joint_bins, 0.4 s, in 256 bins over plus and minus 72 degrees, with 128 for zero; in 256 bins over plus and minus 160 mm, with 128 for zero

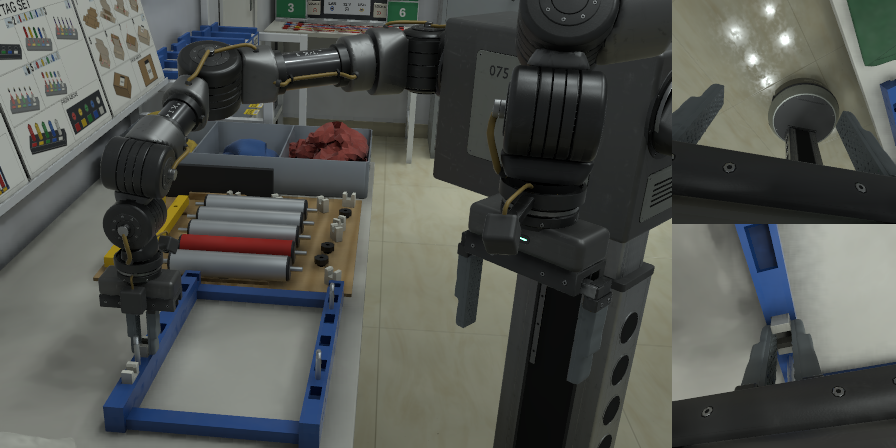R joints 88 28 -111 66 -70 7 88, 618 -313 59, 0 0 -100, -67 74 0, 15. L joints 130 27 -129 90 -71 35 147, 564 288 333, 0 0 -100, 0 -100 0, 110. Torso joints 757. Base. Camera 1097 598 691, -64 -66 -39, -73 68 3

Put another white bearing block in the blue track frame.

128 128 128 128 128 128 128 84 128 128 128 128 128 128 128 255 128 128 128 128
